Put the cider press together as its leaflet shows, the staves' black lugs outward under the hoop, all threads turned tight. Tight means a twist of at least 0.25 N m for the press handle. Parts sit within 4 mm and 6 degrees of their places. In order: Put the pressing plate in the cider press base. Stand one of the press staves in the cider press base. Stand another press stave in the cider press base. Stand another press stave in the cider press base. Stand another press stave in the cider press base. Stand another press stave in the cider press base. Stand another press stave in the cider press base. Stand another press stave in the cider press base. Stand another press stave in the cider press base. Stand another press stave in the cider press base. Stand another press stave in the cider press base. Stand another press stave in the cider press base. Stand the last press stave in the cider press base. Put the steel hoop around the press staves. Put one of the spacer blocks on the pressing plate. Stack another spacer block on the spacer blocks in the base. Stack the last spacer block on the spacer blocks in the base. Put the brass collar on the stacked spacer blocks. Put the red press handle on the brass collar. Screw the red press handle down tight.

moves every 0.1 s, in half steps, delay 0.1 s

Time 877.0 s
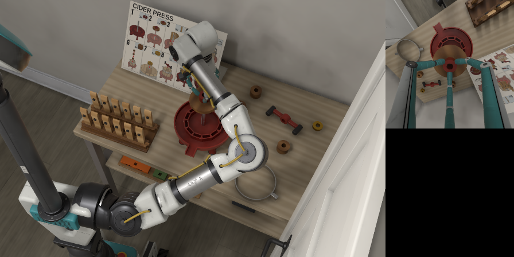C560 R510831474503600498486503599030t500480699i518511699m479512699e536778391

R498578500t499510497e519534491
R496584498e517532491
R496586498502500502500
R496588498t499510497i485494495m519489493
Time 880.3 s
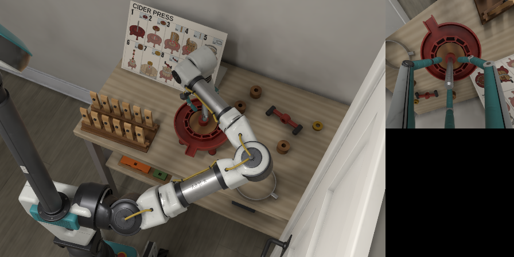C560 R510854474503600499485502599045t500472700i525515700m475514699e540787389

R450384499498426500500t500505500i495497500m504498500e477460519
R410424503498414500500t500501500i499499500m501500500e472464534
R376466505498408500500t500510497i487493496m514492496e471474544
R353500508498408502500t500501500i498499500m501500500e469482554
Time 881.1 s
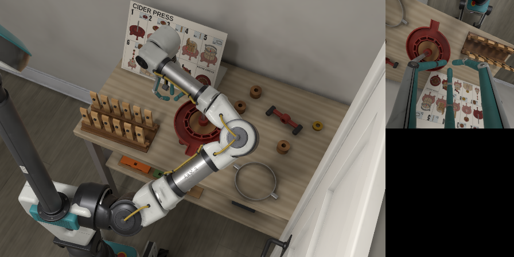C560 R478835476503600500413502549017t500484698i512507698m488507698e530776403

R345532507498410502500e443500583
R345532507498410502500e437506587
R345532507500412502500e431508586
R345532507500412502500e425516588
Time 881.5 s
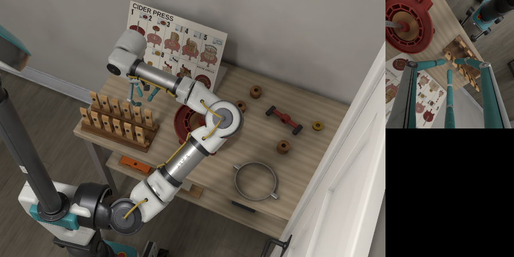C560 R453841477502600501400502499027t500480699i518510700m483510699e519775417

R345532507500412502500e417516585
R345532507498412502500e407522587
R345532507498410502500e405526581
R351536505500414504500e401532576
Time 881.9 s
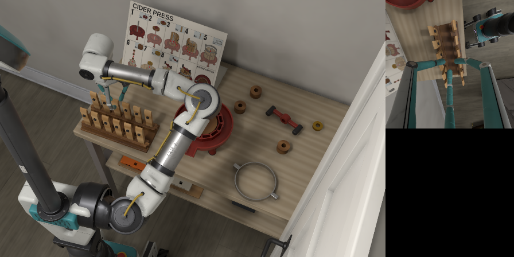C560 R430846479502600501411502455027t500480699i518510700m483510699e504776433

R364542504500418502500e408538567
R386544503500428502500e423540554
R412542503500442502500e437540542
R442532503500460502500e460526526
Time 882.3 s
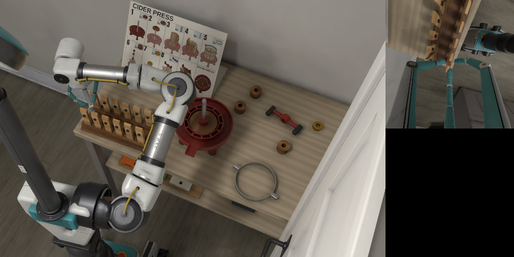C560 R403854480501600500448500415027t500480699i518510700m483510699e487782445

R470518500e483518513
hold
hold
R498498498
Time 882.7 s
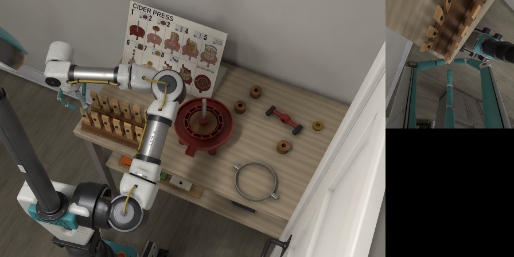C560 R396858480500600500464500407027t500480699i518510700m483510699e482785448

hold
hold
R498514500
R498528502
R498540502
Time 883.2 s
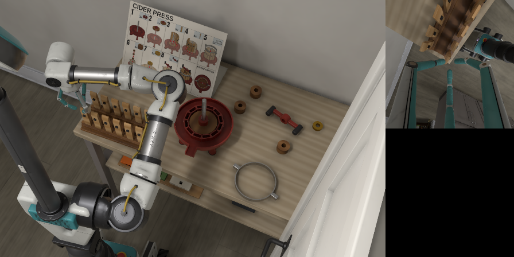C560 R396858480500600500464500407027t500480699i518510700m483510699e482785448

R498538502
R498534500
R498528500t500502500i497499500m502499500
R498520500t500504500i496498500m504498500
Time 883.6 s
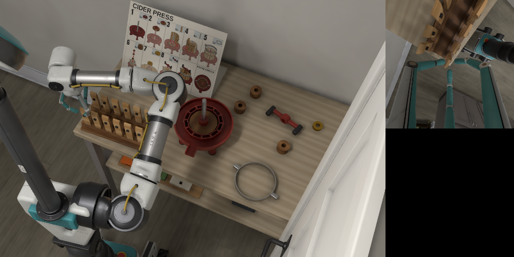C560 R396865481500600500464500407027t500480699i518510700m483510699e482789449

Rt500504500i496497500
Rt500504500i496497500m504498500
Rt500504500i496497500m504498500
Rt500504500i495498500m504498500
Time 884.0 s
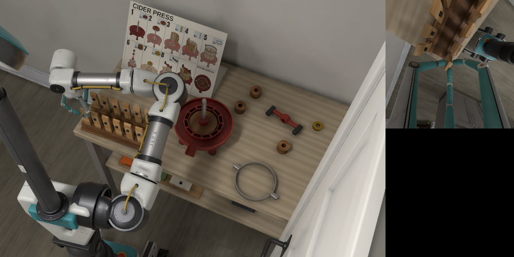C560 R396868481500600500464500407017t500485699i513507700m487507699e482791450

Rt500499500i499500500m504498500
Rm504497500
Rm504497500
Rt500509497i489493496m509494496
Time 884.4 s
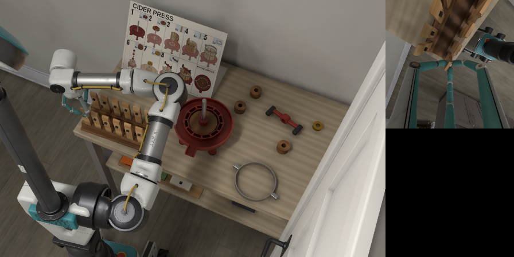C560 R396868481500600500464500407013t500484699i511507700m491506700e482791450

Rt500526490i470482485m527484485
Rt500539481i457474471m541475471
R496494498t500542478i457472469m543472468
R496476498t500540480i456472468m544472468e496482496
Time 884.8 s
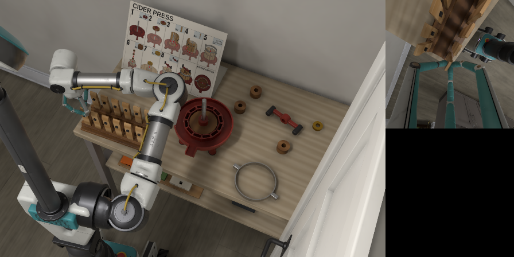C560 R396868481500600500464500407003t500488698i504505697m497505697e482791450

R496452498t500538481
R498422498
R498400498
R498376500
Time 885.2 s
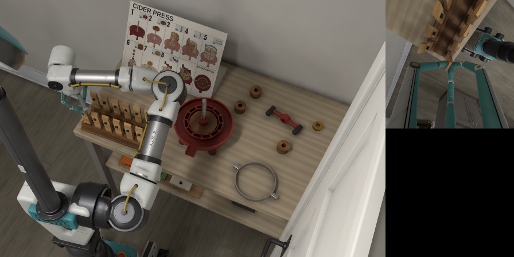C560 R396861481500600500464500407002t500489697i504505697m497505697e482787449

R502362498500504500500e491438475
R524370501500518500500e506436468
R554394505500536500500
R593436513500560500500
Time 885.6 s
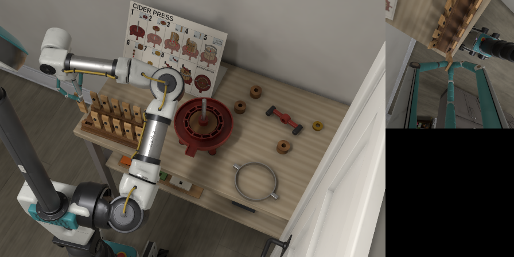C560 R397840481500600500461500408002t500489697i504505697m497505697e481777445

R625474517500578500500e589486451
R645498520500590502500e603496444
R651508521498594502500e604500438
R651510521498596502500e598506438
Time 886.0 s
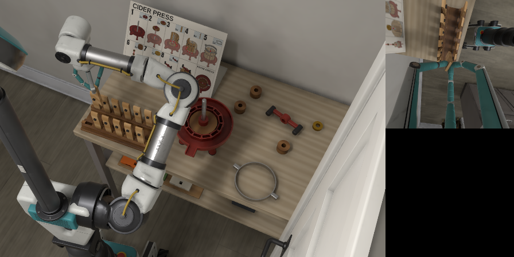C560 R416833484499600501428500431002t500489697i504505697m497505697e494773437

R651510521498596500500e588506437
R649510523500596500500
R649510523500598500500
R649510521500598500500e570516440
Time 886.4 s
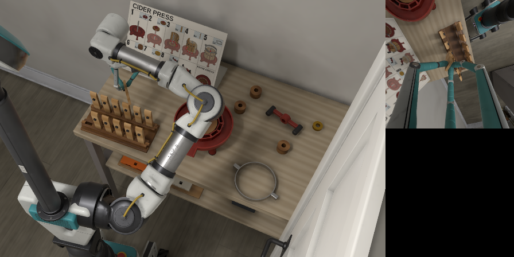C560 R442835488498600501402498480002t500489697i504505697m497505697e510773426

R651510521500596500500e561514441
R651508521500596500500e555516445
R649510521500596500500e547516451
R639512516500592500500e540518458
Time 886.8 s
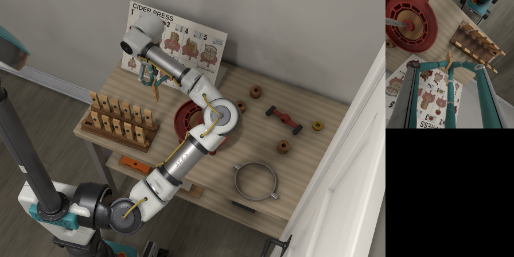C560 R468837492497600502407497537002t500489697i504505697m497505697e521776416

R626518509500582500500e536518460
R594526497500556500500
R563532486
R531526484500510498500
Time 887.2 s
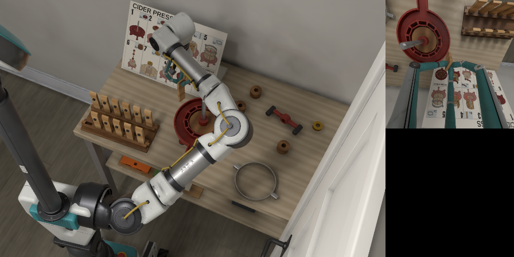C560 R491840495497600503435496576002t500489697i504505697m497505697e528778409

hold
R500502496
hold
hold
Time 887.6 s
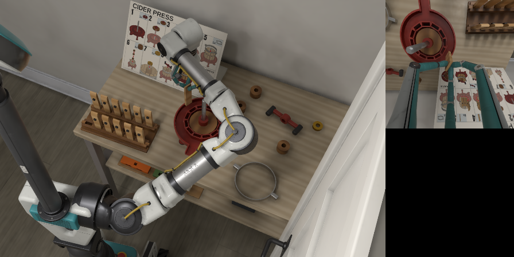C560 R495844493498600503439496579002t500489697i504505697m497505697e531781406

hold
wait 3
R505500490500502502500
R513504481
R522506473500504504500
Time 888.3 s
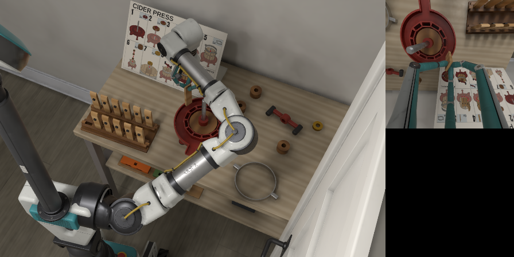C560 R495844493498600503439497579002t500489697i504505697m497505697e531781406

R524508471
R517506477
R509508486
R500508494
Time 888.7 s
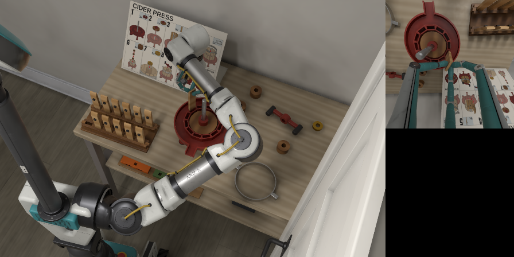C560 R499846488496600503440495580002t500489697i504505697m497505697e534783401

R498512498
R498512498
R498512498
R496508498
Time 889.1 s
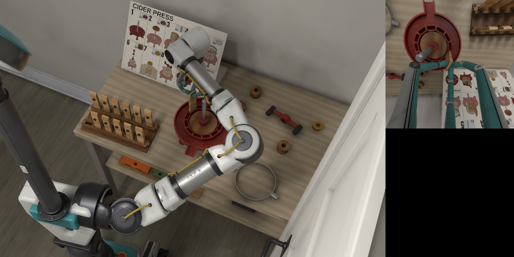C560 R500848488496600502440496580002t500489697i504505697m497505697e535784401

hold
R496500498
hold
hold
R496506498
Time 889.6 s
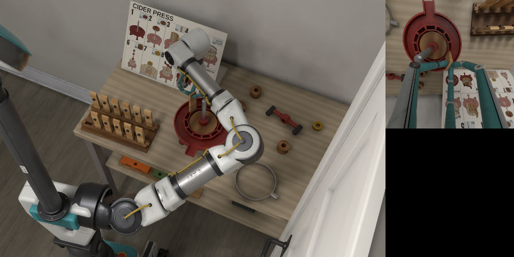C560 R500849488496600503440496580002t500489697i504505697m497505697e535785401

R496514498
R498518498e504508498
R498516498t500530487i466478478m534478478e502504500
R498508500t500510496i488492494m512492494
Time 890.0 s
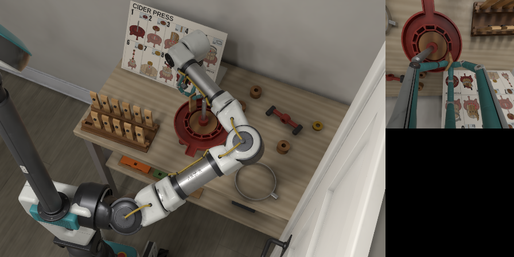C560 R500852488496600502440496580002t500489697i504505697m497505697e535786401

R496502500t500499500i500500501m499500500
R496500500t500499500i501500500m499500500
Rt500499500i501500500m499500500
Rt500499499i501500499m499500499
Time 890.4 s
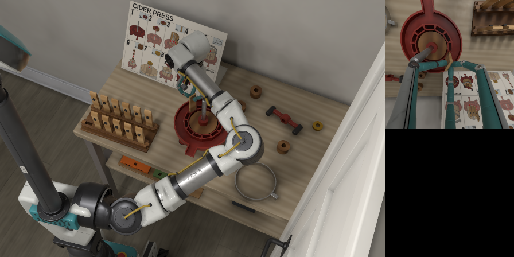C560 R499853488496600502440496580008t500486698i506507698m495507698e535785401

Rt500496500i506502500m495502500
Rt500493501i510504501m489504501
Rt500491502i509503501
Rt500490502i505501501m494501501
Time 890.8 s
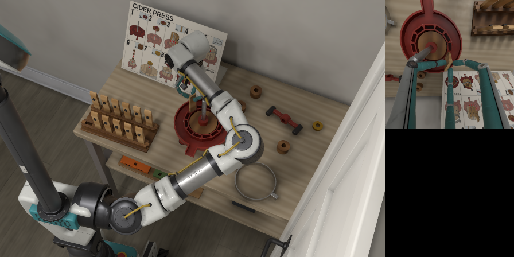C560 R499853488496600502440496580021t500482698i513510699m487510699e535785401

Rt500491503
R500498496
R500498496t500494501
hold
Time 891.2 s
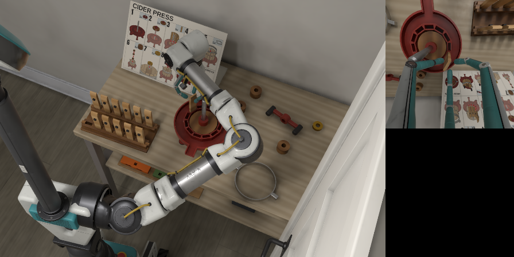C560 R499853489497600502440497580029t500476700i517510699m483510699e535785401

R500494496t500496500
R500474496
R498450496502496500500t500502500i501500500m499500500
R482428495502474500500t500506499i496497499m505497499
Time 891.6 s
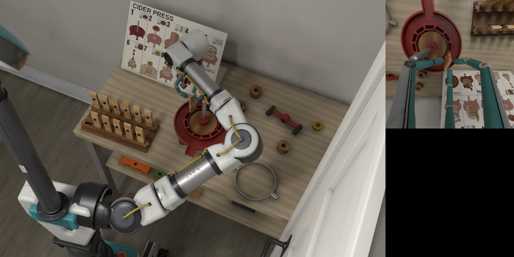C560 R499851489497600502440497580031t500473700i517510699m483510699e535785402

R458424494500450500500t500515496i486492495m514492495
R418448491500428498500t500502500i502501501m498501501e477476525
R383480487500416498500i507504502m493504502e474482533
R359506482500412498500e470486542
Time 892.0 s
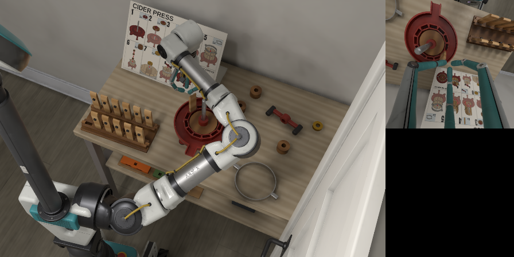C560 R491841487496600501419496559018t500482699i513507698m487507698e532781403

R349518479500410498500t500499500
R347520479500410498500
R347520479502410498500e456500562
R347520479502412500500e448498565
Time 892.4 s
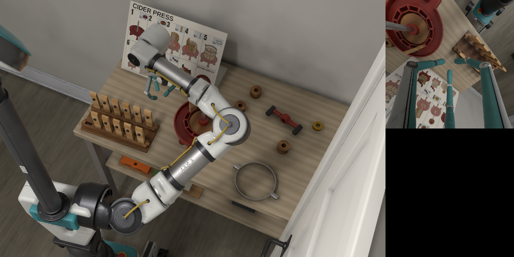C560 R467843484498600500401498510028t500480699i518510699m482510699e526779412

R347520479500412500500e442500569
R347522479500412500500e434504574
R347522479500410500500e428508576
R347522481502410500500e420506573
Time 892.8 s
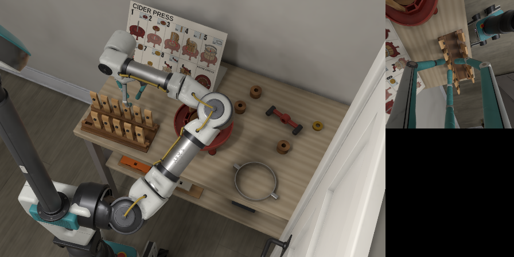C560 R441847481499600499409499459028t500480699i518510699m482510699e516778424

R351522479502412500500
R365528480502420500500
R385534483500428500500
R411538487500442500500
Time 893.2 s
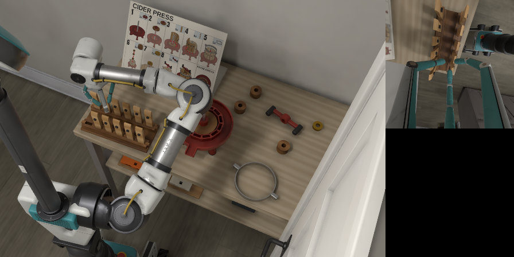C560 R417852478500600500440500420028t500480699i518510699m482510699e501779437

R434538490500454500500e460522532
R460526494502470500500e477516519
R480512495e492508508
hold
